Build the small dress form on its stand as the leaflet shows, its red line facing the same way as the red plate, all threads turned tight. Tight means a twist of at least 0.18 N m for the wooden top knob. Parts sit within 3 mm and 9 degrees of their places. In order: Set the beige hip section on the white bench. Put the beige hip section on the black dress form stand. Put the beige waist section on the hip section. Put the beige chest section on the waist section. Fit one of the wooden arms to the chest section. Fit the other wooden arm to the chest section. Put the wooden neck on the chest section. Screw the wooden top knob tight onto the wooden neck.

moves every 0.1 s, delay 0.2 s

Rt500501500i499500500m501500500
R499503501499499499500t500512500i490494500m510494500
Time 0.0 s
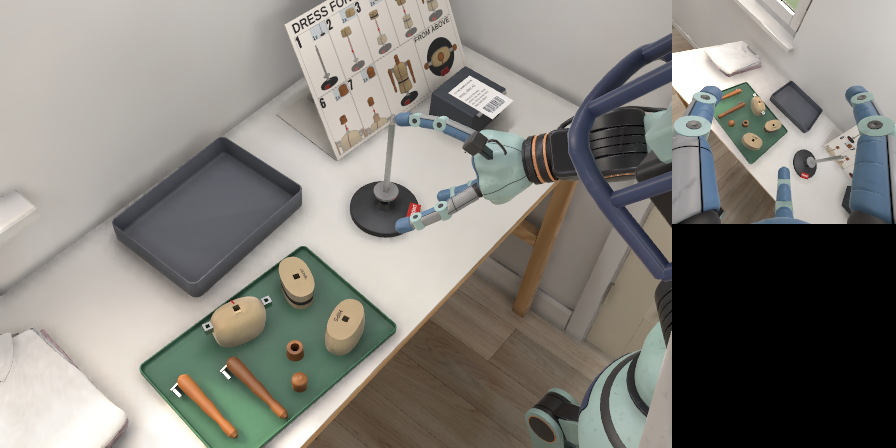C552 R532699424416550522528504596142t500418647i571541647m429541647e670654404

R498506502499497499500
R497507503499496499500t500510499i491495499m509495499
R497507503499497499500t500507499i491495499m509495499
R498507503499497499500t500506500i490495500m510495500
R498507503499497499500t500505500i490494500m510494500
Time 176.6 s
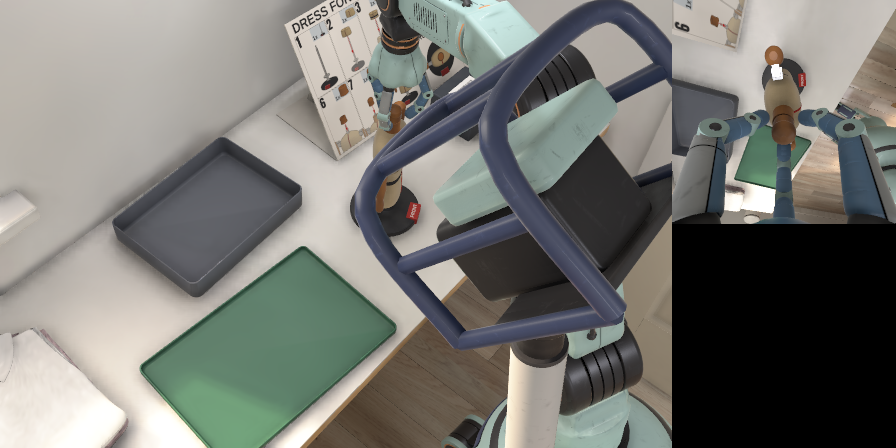C552 R529740499500600500570500429039t500472646i524514646m476514646e563660422

R500499500500448500500
R500499500500447500500
R500500500499448500500
R500500500499447500500
R500500500500448500500
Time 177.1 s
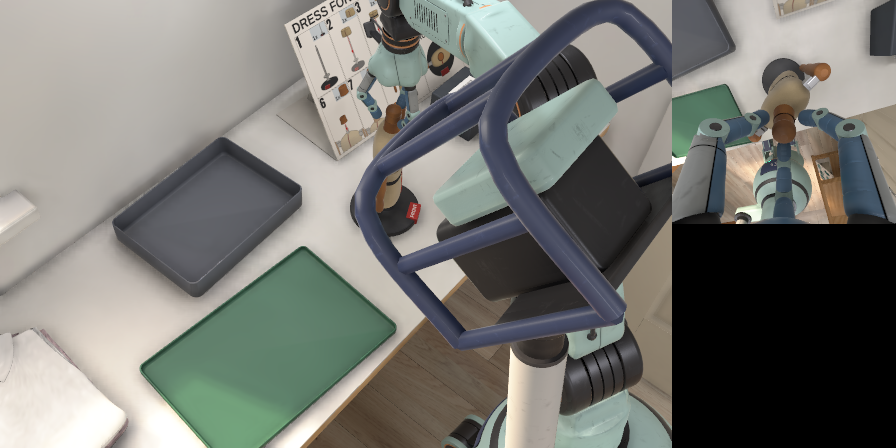C552 R529740499500600500598500521039t500473646i524514646m476514646e563660422

R500500500500448500500
R500500500500447500500
R500500500500447500500
R500500500500448500500
R500500500500447500500
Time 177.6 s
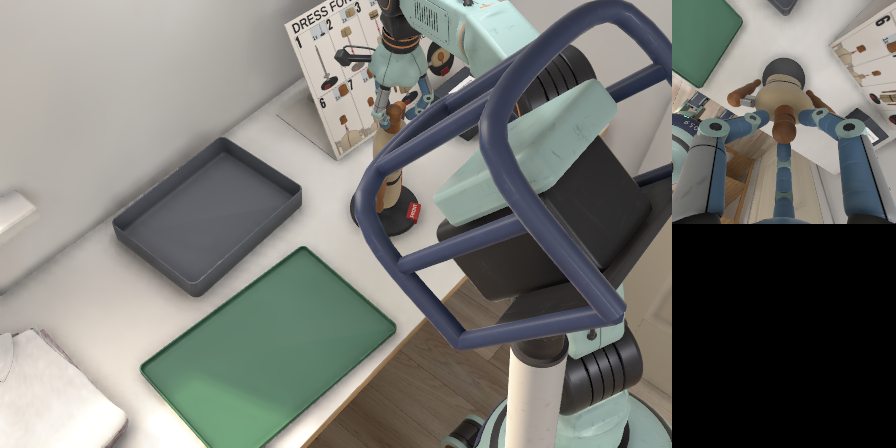C552 R529740499500600500535500594039t500473646i524514646m476514646e563659421

R500500500500447500500
R500500500500447499500
R500500500500448499500
R500500500499448500500
R500500500499448500500
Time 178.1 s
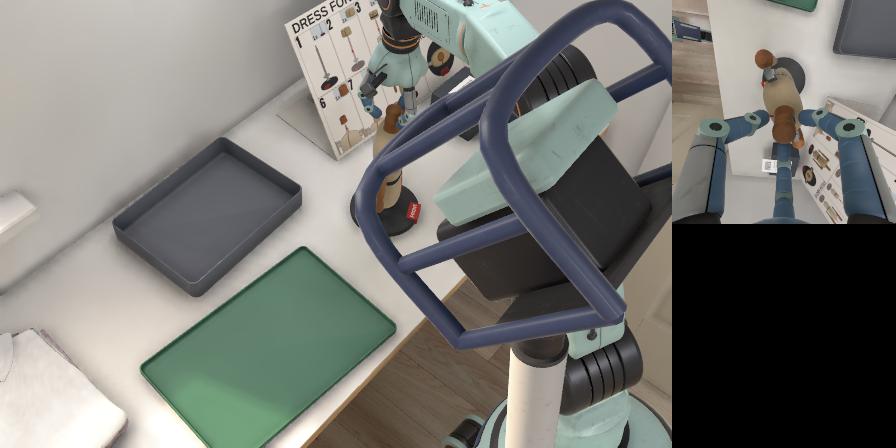C552 R529740499500600500439500579039t500473646i524514646m476514646e563660421

R500500500500447500500
R500500500500448500500
R500500500500447500500
R500500500500447499500
R500500500500448499500
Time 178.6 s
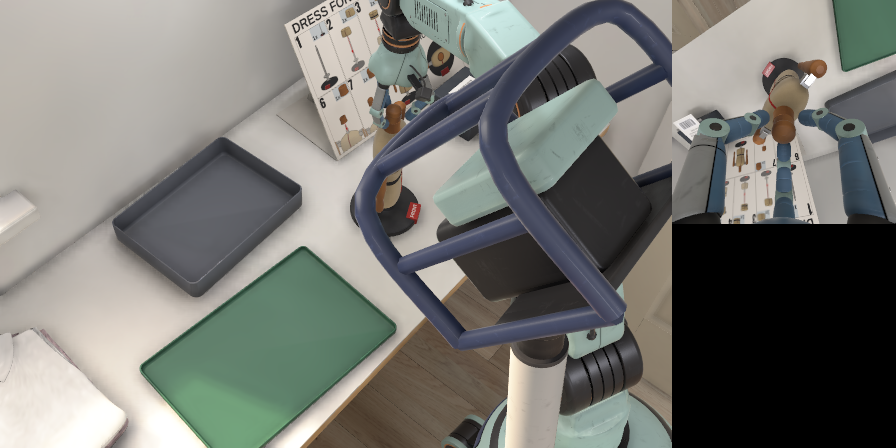C552 R529740499500600500400500490039t500473646i524514646m476514646e563660422

R500500500500448500500
R500500500500447500500
R500500500500447500500
R500500500500447500500
R500500500500451500500
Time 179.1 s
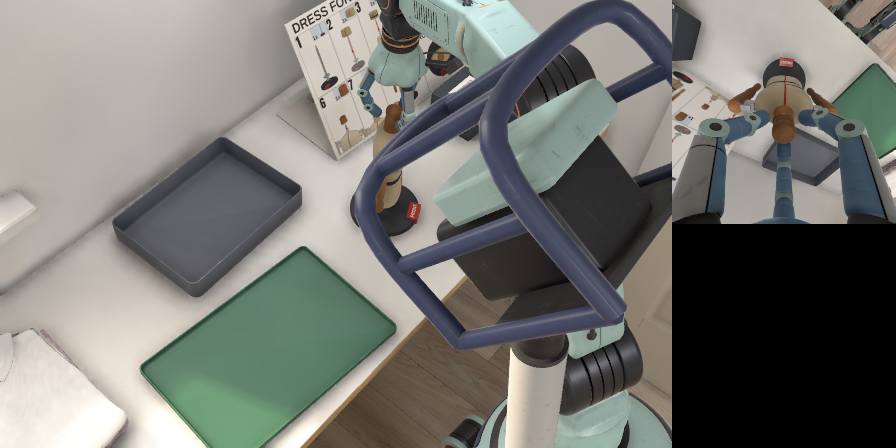C552 R529740499500600500454500411039t500473646i524514646m476514646e563660422

R500500500500469500500
hold
hold
hold
Rt500512500i490494500m509495500
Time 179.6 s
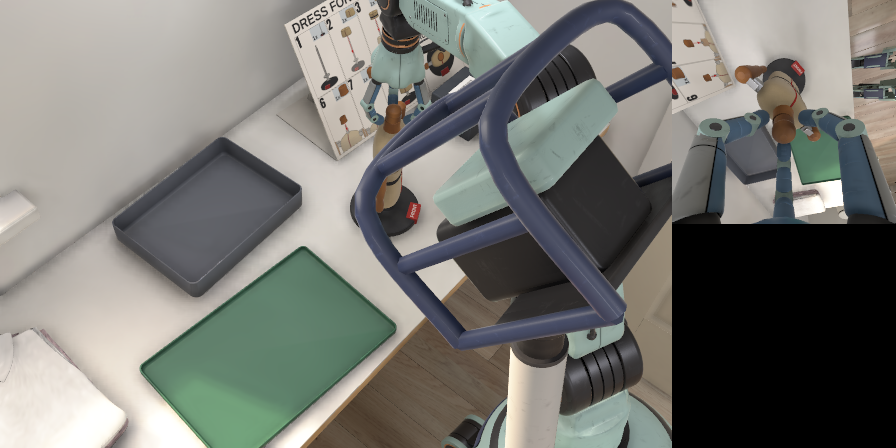C552 R529740499500600500500500400039t500473646i524514646m476514646e563660422

hold
Rt500508500i491495500m510494500
Rt500499500m504498500
Rt500506497i493496496m505497497
Rt500516492i482490489m516491490
Rt500524487i473484481m526485482
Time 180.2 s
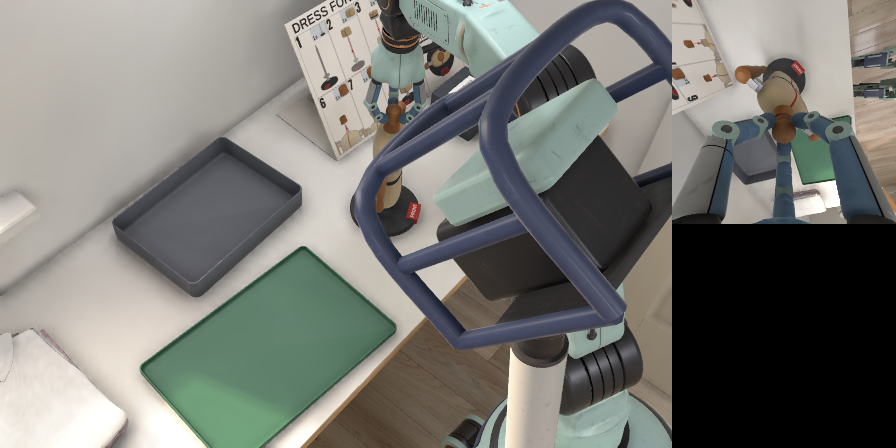C552 R529740499500600500500500400022t500481647i516509647m483509647e563660422

Rt500526485i470483477m529484479
R500499499500512500500
R500499499500533500500i471482478m528484480
R500500499500548500500
R500500499500553500500
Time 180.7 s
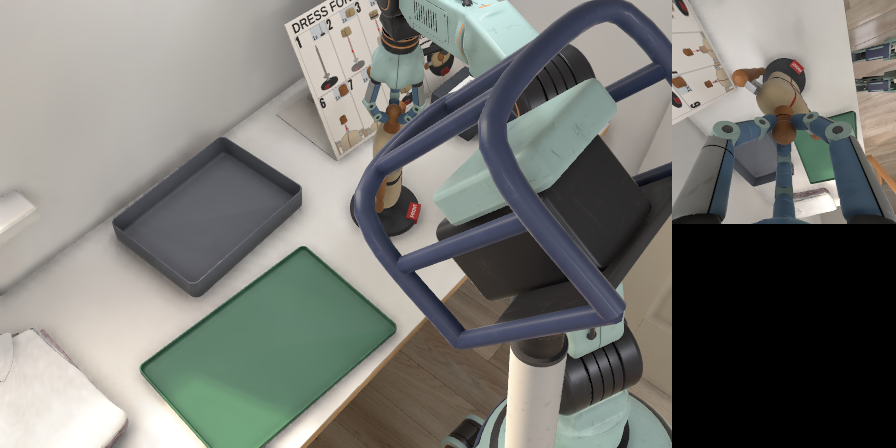C552 R529740499500600500476500403018t500483646i515508646m485509645e563660422

R501500499500553500500
R501501499500553500500
R500501499500554500500
R500501499500553500500
R500501499500553500500
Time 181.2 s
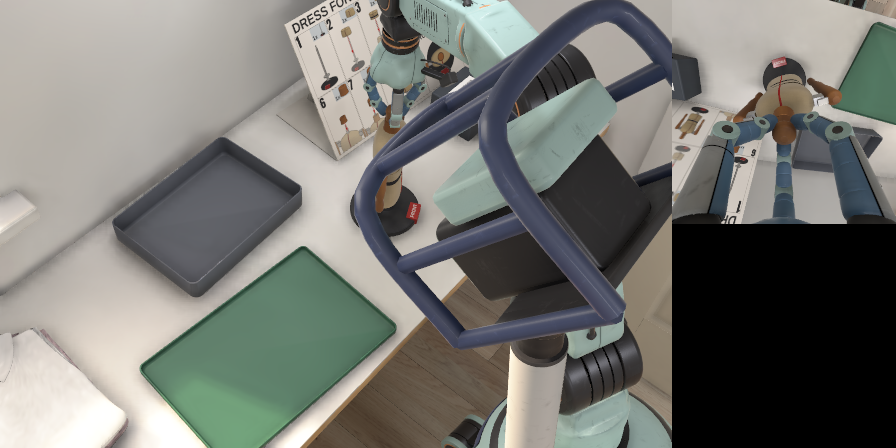C552 R529741499500600500405500469018t500483646i515508646m485509645e563660422

R500500499500553500500
R500500499500552500500
R500500499500552500500
R500500499500553500500
R500500500500553501500
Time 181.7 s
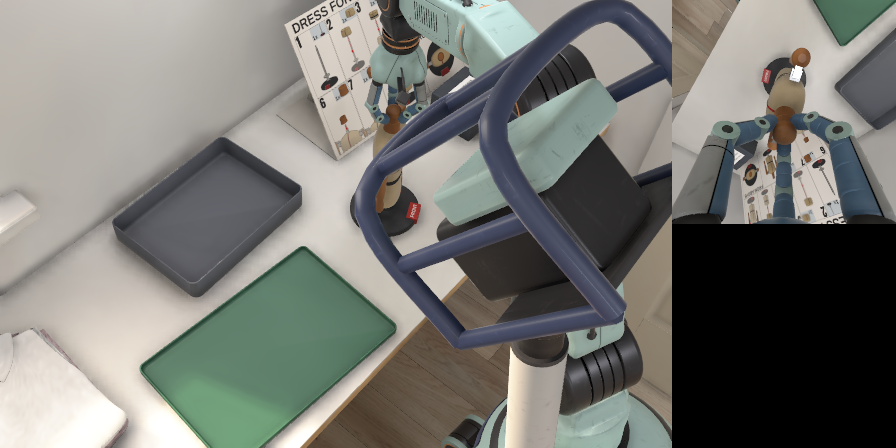C552 R530741499500600500430500571018t500484646i515509646m485509645e563660422

R500500500500554501500
R500500500500553500500
R499500500500554500500
R499500500500554500500
R499500500500553500500
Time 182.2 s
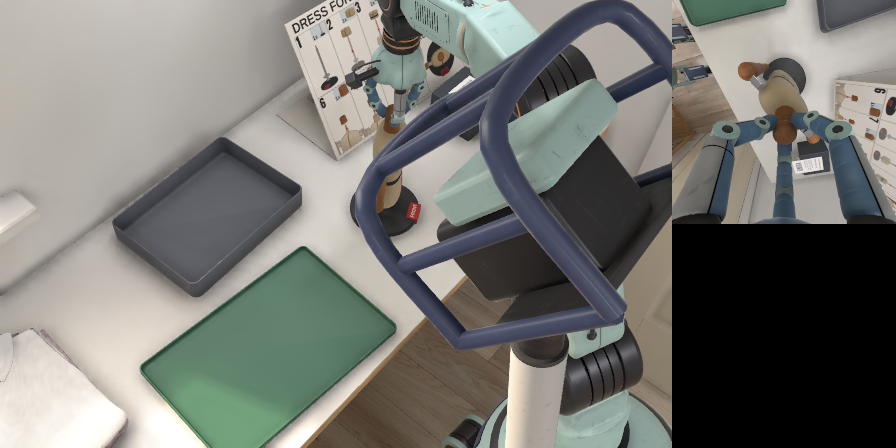C552 R529741499500600500515500599018t500484646i516508646m486509645e563660422

R499500500500553500500t500524486i468484477m525482480
R499500500501553500500
R499500501501553500500i467486477m523480481
R500500501500553500500
R501499500500553500500i467491478m522476481
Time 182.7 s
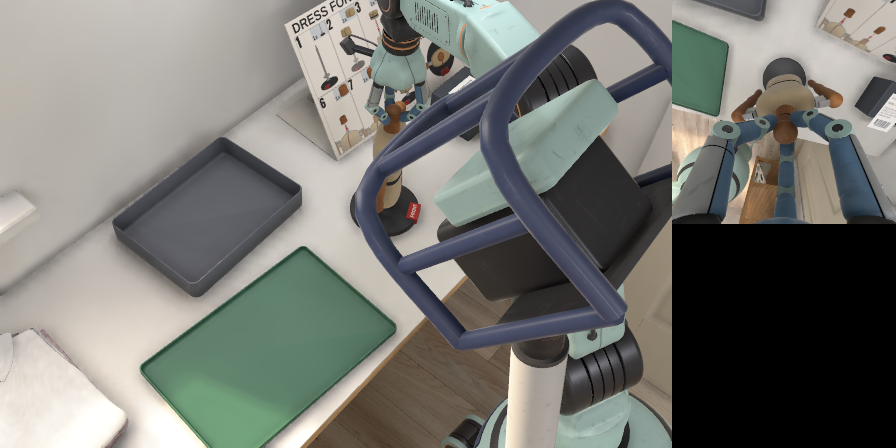C552 R529741499500600501592500540018t500484646i517503646m488513645e563660421

R501499499500541500500i467496480m519473481
R501498499500520500500i467500480m516469481
Rt501523487i466501480m514468481
Rt501522487i466503481m514466481
Rt501522487i466504481m513465480
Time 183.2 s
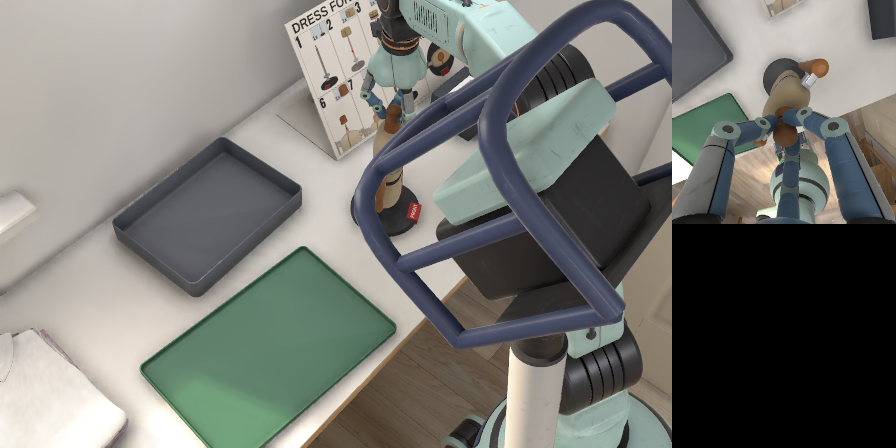C552 R529741500499600500599501484017t500484646i516498644m492517644e563660422

Rt501512494i482498491m510481491
Rt500500501i500499500m501500500
Rt500498500i502501500m499501500
Rt500496500i503502500m497501500
Rt500490499i507508500m490502500
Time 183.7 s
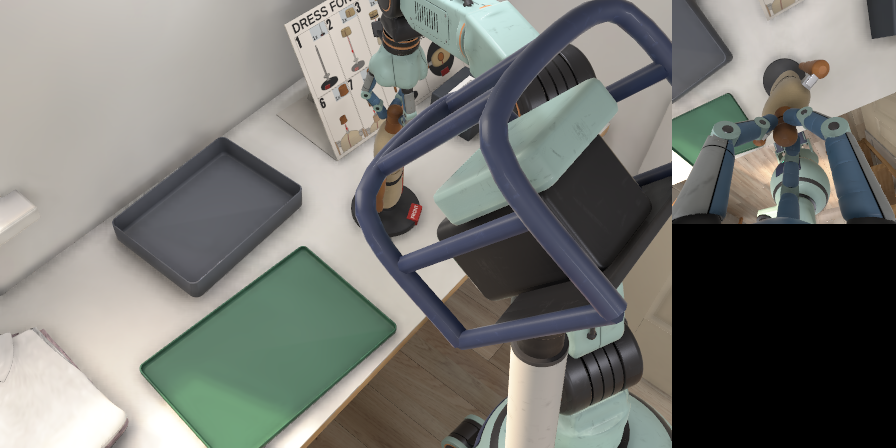C552 R529741499500600500599500484023t500482646i519499645m491519645e563660422

Rt500490500i507512501m488502501
Ri506513501m487497501
Rt500498501i502508501m493495501
Ri499504501
Rm499497501
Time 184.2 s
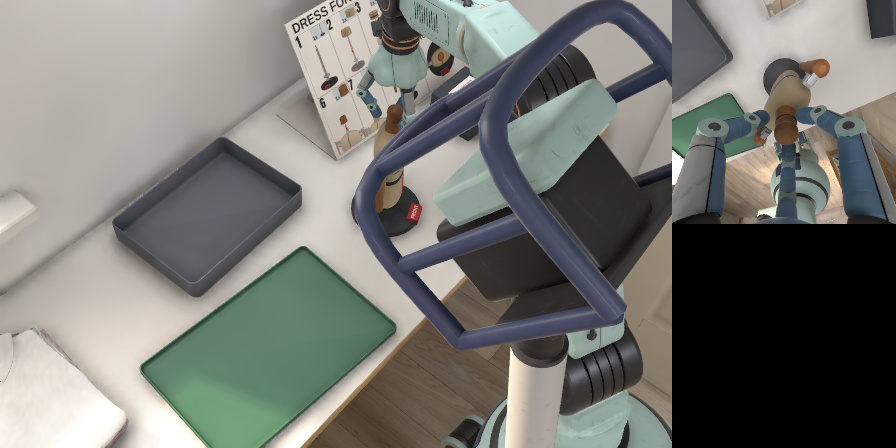C552 R529741499500600500599500484041t500472646i526513646m477516646e563660422

hold
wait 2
R500490500
R501478499
R502469496
R503464494
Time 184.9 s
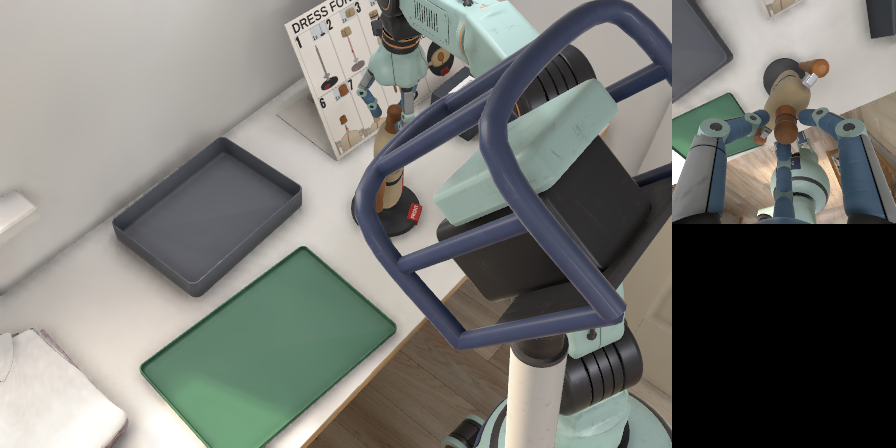C552 R529738499500600500599500484039t500473647i524514647m476514647e563659421

R505462491
R507464488
R508472486
R507480487
R504490493
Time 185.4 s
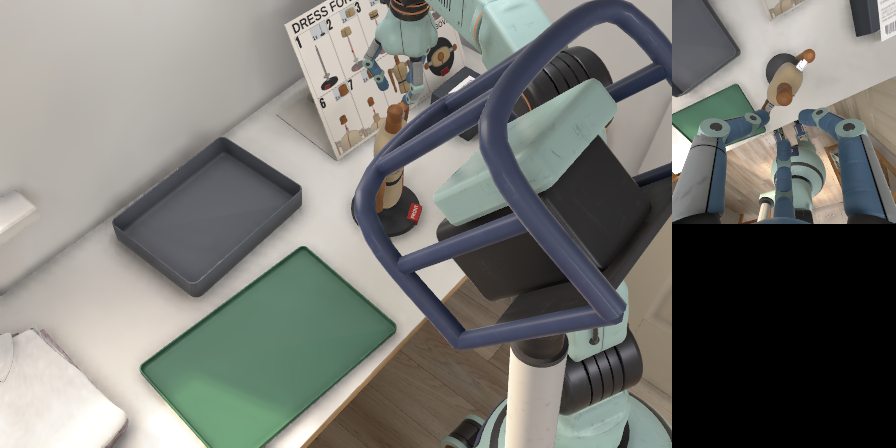C552 R532717493499600501599501484039t500473647i524514647m476514647e567655414

R501496498
hold
hold
hold
hold
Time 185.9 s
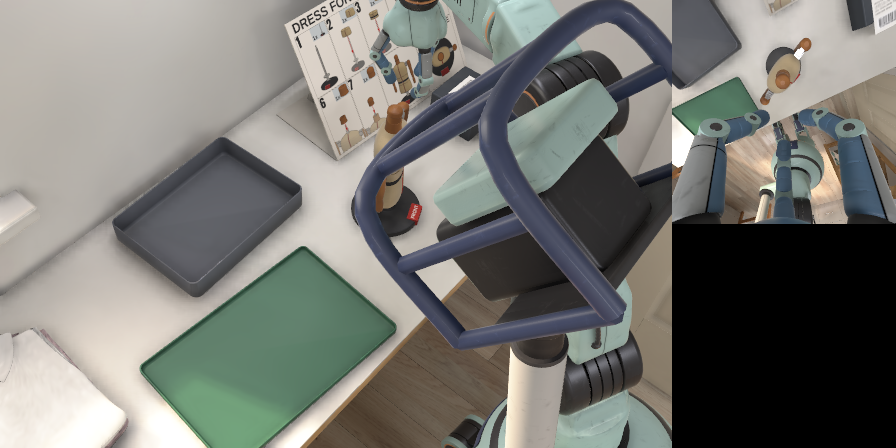C552 R533714491500600500599500484039t500473647i524514647m476514647e567654412

hold
hold
hold
hold
hold
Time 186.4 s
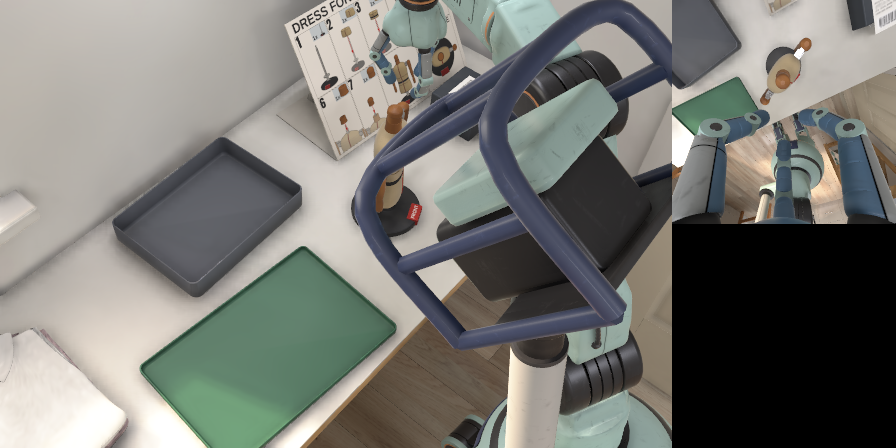C552 R533714491500600500599500484039t500473647i524514647m476514647e567654412

hold
